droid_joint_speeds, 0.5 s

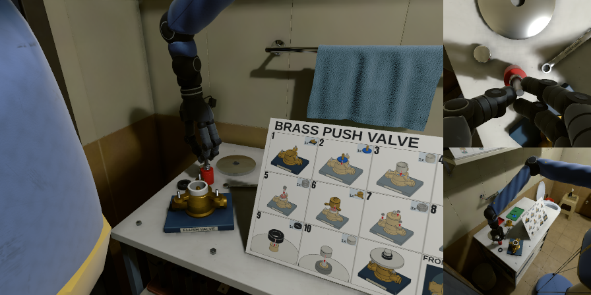R joints 93 3 -123 84 -64 5 -77, 761 74 898, 0 -11 -99, -38 -92 10, 0, tips 0 -12 176, 15 14 179, -15 6 176. Torso joints 866. Camera 69 -281 1276, 84 36 -42, 37 -93 -4

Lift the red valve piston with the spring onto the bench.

[0.00, 0.00, 0.00, 0.00, 0.00, 0.00, 0.00, 0.94, 0.000, -0.019, 0.003, 0.000, 0.027, 0.006, 0.000, 0.012, 0.002, 0.000]
